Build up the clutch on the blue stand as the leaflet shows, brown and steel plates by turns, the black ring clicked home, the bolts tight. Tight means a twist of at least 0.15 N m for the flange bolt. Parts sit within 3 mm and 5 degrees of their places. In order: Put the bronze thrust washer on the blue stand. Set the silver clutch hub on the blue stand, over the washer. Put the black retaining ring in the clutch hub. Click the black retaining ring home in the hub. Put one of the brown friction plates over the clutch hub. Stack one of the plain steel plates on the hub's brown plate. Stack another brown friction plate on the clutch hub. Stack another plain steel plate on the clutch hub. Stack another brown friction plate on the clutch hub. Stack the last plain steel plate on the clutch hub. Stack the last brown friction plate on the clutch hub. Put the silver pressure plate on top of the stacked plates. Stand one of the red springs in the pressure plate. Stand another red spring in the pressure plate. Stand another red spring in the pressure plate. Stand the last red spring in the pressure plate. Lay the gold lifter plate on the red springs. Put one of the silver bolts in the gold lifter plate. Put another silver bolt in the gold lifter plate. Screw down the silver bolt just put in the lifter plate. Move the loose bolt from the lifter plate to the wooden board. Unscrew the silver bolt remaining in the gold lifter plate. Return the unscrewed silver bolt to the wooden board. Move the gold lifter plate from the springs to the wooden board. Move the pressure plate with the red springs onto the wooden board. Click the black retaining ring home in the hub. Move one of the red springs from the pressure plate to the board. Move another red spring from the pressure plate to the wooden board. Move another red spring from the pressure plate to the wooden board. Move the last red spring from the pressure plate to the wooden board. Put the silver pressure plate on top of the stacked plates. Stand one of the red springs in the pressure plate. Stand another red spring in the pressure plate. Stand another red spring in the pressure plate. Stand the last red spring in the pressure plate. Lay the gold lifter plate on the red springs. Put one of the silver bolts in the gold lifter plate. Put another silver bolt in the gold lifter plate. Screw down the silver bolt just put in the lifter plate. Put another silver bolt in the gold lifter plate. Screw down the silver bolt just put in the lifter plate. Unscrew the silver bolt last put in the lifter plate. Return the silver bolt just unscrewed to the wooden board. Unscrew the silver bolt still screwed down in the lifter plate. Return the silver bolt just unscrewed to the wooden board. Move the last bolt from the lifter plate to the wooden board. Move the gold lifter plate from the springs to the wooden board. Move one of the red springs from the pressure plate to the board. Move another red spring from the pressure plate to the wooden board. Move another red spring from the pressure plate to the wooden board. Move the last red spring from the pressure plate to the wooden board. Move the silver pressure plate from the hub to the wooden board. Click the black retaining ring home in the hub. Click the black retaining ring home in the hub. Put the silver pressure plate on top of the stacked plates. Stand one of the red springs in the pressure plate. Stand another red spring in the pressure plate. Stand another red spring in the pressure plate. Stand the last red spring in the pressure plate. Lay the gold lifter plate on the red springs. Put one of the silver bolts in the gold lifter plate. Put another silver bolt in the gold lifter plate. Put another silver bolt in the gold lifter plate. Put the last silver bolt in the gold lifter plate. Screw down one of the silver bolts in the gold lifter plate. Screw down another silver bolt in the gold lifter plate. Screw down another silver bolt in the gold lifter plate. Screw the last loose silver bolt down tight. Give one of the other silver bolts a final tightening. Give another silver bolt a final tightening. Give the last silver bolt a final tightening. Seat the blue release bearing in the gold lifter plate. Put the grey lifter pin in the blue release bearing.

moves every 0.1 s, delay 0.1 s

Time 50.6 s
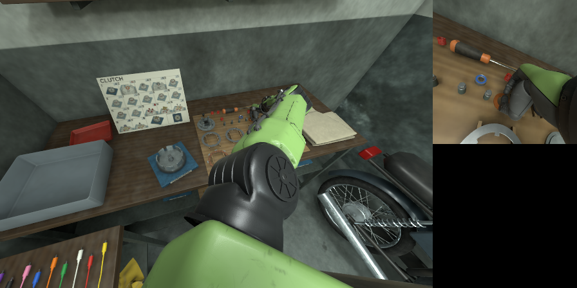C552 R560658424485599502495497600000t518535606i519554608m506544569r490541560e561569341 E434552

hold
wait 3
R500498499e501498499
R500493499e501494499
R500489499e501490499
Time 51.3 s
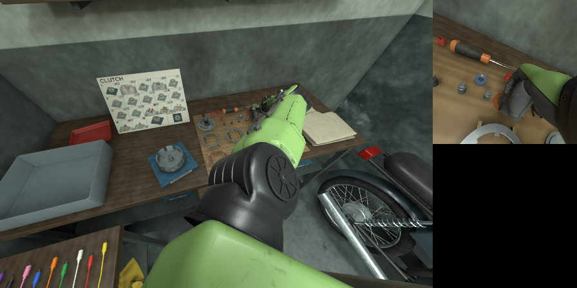C552 R560659424485599502495497600000t518535606i519554608m506544569r490541560e561569341 E434552

R500490500e501491499
Re500496499
hold
hold
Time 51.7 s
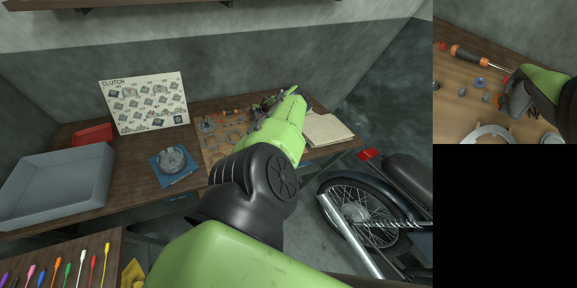C552 R560658424485599502495497600000t518535606i519554608m506544569r490541560e561570341 E434552

hold
hold
R504493502500498500500
R509486505500496499500
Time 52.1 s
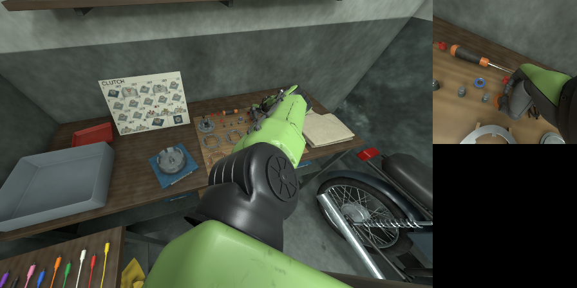C552 R560658424485599502495497600000t518535606i519554608m506544569r490541560e561569341 E434552

R511482505500495499500
R511481504500494499500
R510482503500495499500
R509483503499495499500
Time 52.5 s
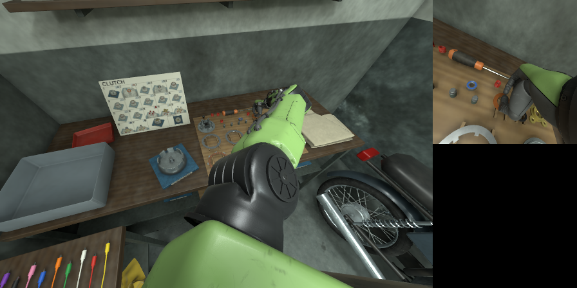C552 R565651426486599501487498599000t518535606i519554608m506544569r490541560e560569341 E434552

R506487502
R504492501500498500500
R502496500
hold
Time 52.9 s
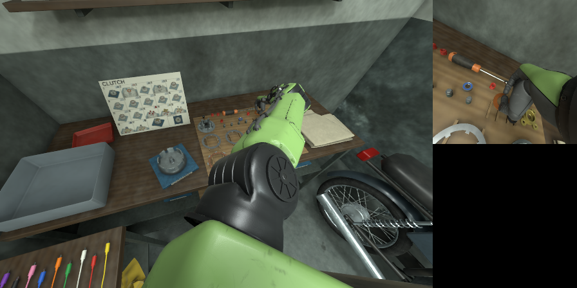C552 R567647427487599500482498598000t518535606i519554608m506544569r490541560e560568342 E434552

hold
R500500500
R500505500e500506500
R500513500e500514500
R500520500e500520500
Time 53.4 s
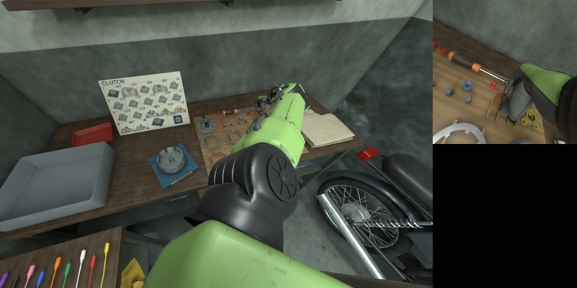C552 R567647427487599500482498598000t518535606i519554608m506544569r490541560e560568342 E434552

R500523500e500522500
R500523500e500522500
R500518500e499520501
R500509500e499513501
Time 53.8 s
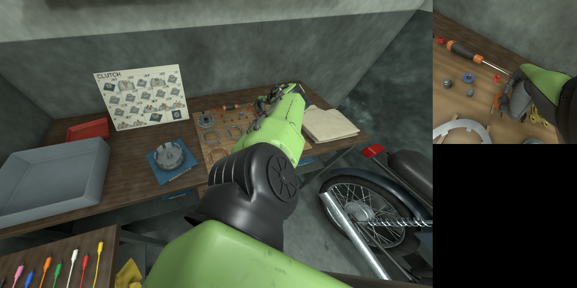C552 R567647427487599500482498598000t518535606i520553607m506543568r490541560e560567342 E434552

hold
hold
Ri500499500
hold
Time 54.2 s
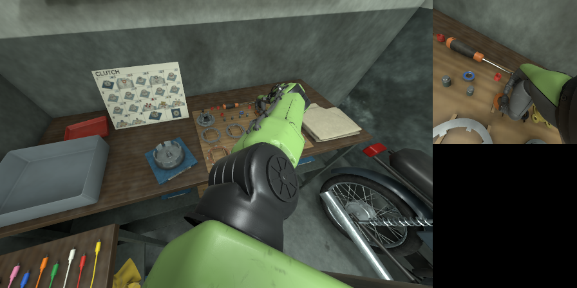C552 R567646427487599499482498598000t518535606i520553607m506543568r490541560e559569342 E434552

hold
hold
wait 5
R500501499
R500502499e500503500
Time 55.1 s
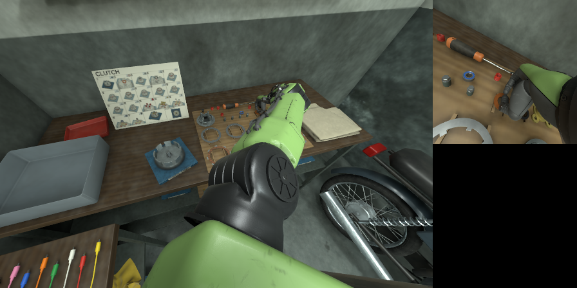C552 R567646427487599500482498598000t518536606i519553607m506543568r490541560e559569342 E434552

R500503500e500504500
Re500504501
R499501500
hold
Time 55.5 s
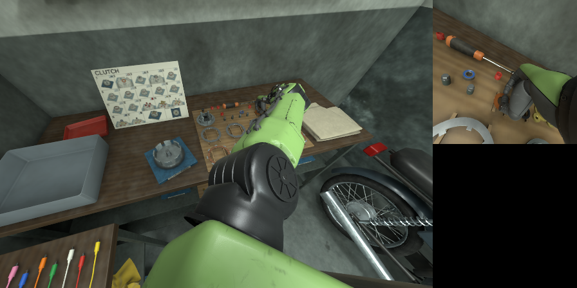C552 R567646427487599500482498598000t518536606i519553607m506543568r490541560e559569342 E434552

hold
Ri500498499
Rt500501500i500499500
Rt500499500i500501500
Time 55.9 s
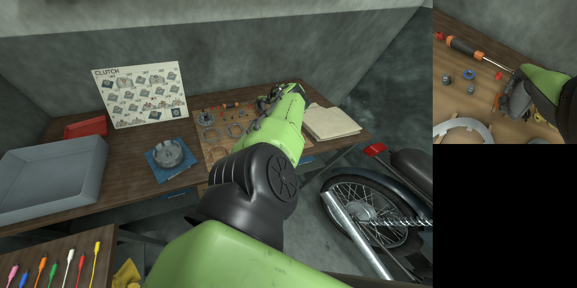C552 R567646427487599500482498598000t518536606i519553607m506543568r490541560e559569342 E434552

Rt500498500i500502500
Rt500497500i500504500
Rt500495501i499508500m500500501r500500501
Rt500498500m500500503r500499503
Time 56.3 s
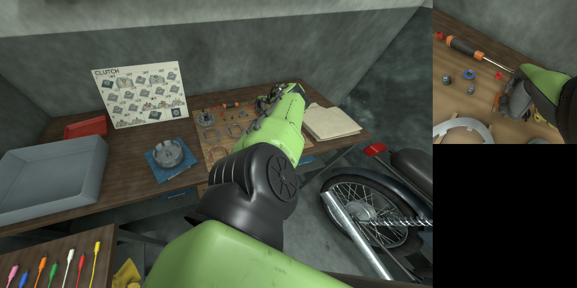C552 R567646427487599500482498598001t518533606i519556607m506543568r490541560e559569342 E434552

Rm500500504r500499504
Rt500501500
Rm500500502r500500502
Rm500500502r500500502
hold
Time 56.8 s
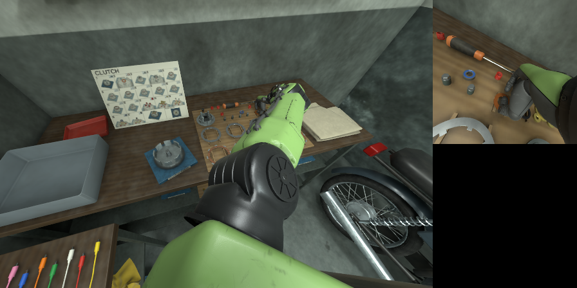C552 R567646427487599499482498598005t518532606i518561608m506543573r490540565e559569342 E434552

hold
R500498500
R500493500e500495500
R500486499e500487500
R500479499e500479500
R500476499e500477500
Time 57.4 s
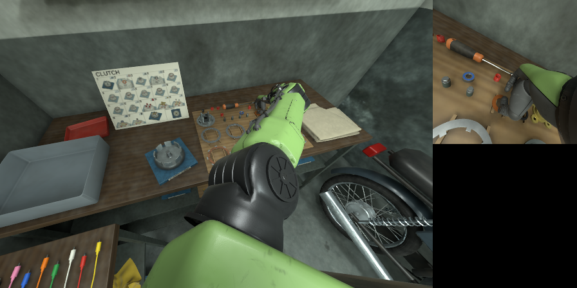C552 R567646427487599499482498598005t518532606i518561608m506543574r490540566e559568342 E434552

R500477499e500478500
R500484499e500484500
R499493499
hold
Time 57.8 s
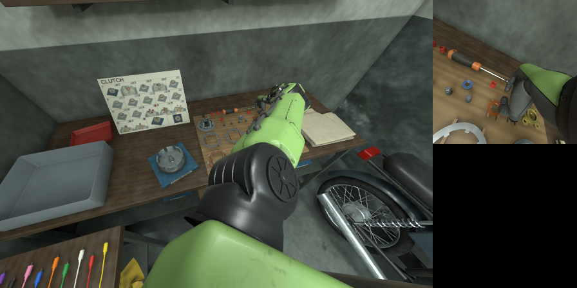C552 R567646427487599500482498598005t518532606i518561608m506543574r490540566e560569342 E434552

hold
hold
hold
R500499500
Rt500498504i498504506
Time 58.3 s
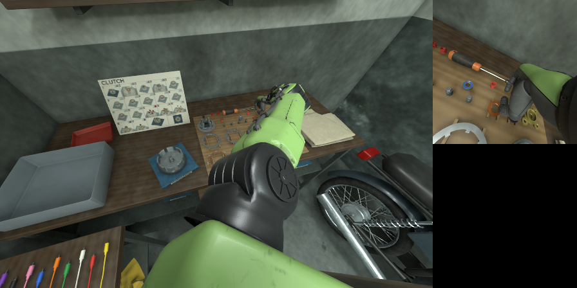C552 R567647427487599500482498598005t518532606i518561608m506543574r490540566e560569342 E434552

Rt500487513i497516515
Rt501474518i497532517
Rt499462513i498537509
Rt499469505i500524502
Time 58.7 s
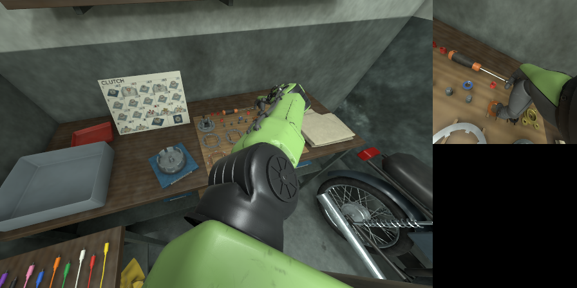C552 R567647427487599500482498598036t518514623i515586625m506543574r490540566e560569342 E434552

Rt497481499i500512498
Rt498492498i501504499
hold
R500500500500499500500t499504501i500497501
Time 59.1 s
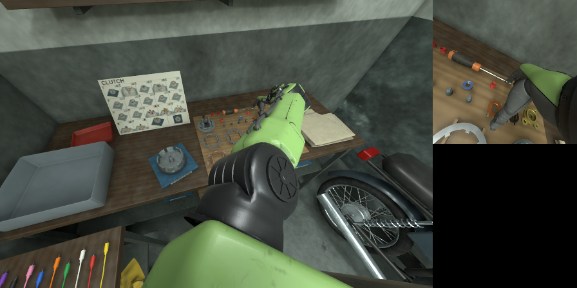C552 R567647427487599500482498598071t515488623i515605624m506543574r490540566e560569342 E434552

R500502498499497498500t500512501i500489501
R500504495499495496500t500516501i500489501
R499505493499494495500t500513500i500487500
R499506492498493495500t500511500i500488500
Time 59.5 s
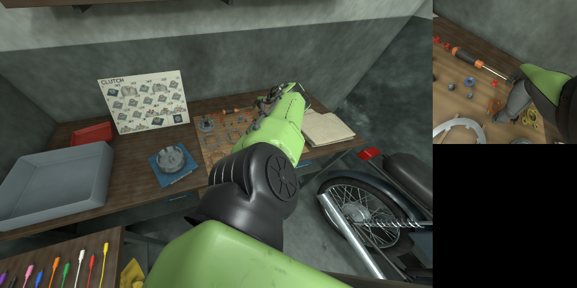C552 R567648426490600498477500597052t515501625i515594625m506543574r490540566e559568342 E434552

R500505493498493495500t500513500i500487500
R500504495499495496500t500507500i500489500
R499502497499497498500t500505500i500495500
R499501498499498499500t500503500i500497500
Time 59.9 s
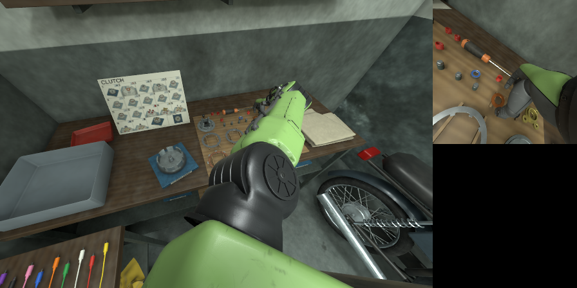C552 R567650423497600495469504595033t515513624i515579625m506543574r490540566e560567342 E434552

R500500499500499499500
R500500499t500501500i500497500
Rt500505499i500492499m500500498r500500498
Rt500501500i500499500m499500500r500500501
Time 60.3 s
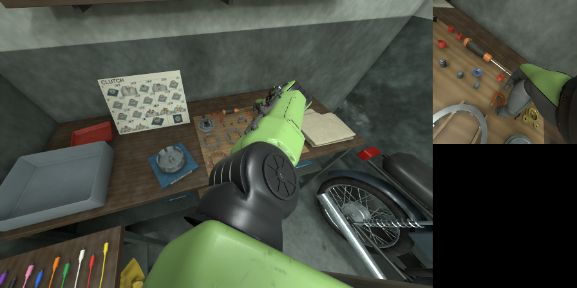C552 R567650423498600495468504595029t515516624i515577625m506543574r490540566e559567342 E434552

Ri500502500m500500501r500500501
Rr500500501
Rt500499500
hold
hold
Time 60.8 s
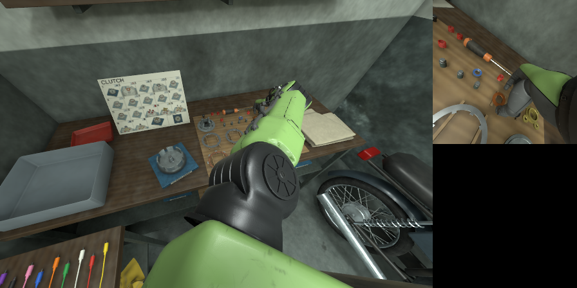C552 R567650423498600495468504595029t515516624i515577625m506543575r490540566e559567342 E434552

R499505500501501499500
R499509500502503499500
R499511499503503499500
R500509499503502499500
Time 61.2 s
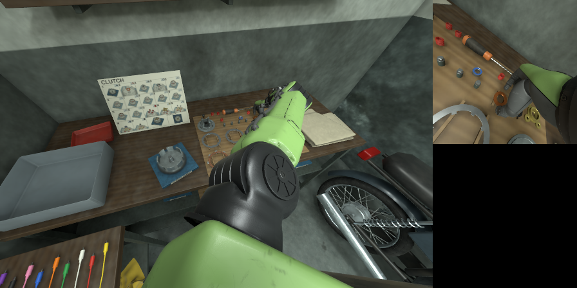C552 R567652423499600497470503595029t515516624i515577625m506543575r490540566e560567342 E434552

R500507499502502499500
R500504500
R499502500501501500500
hold
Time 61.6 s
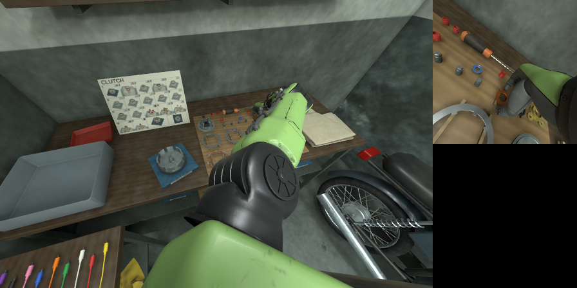C552 R567655423500600499473501596029t515516624i515577625m506543575r490540566e561568341 E434552

hold
Rt500505500i500497500
Ri500496500
Rt500505500i500496500
Rt500504500i500496500
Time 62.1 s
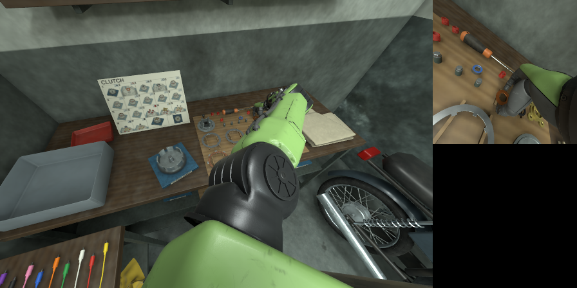C552 R567655423500600500473500596025t515519624i515575625m506543575r490540566e561568341 E434552

Rt500502500i500498500m500500499
Rt500507499i500494499m500500497r500500498
Rt500501500i500499500m499500500r500500499
Rt500505499i500495499m500500499r500500499
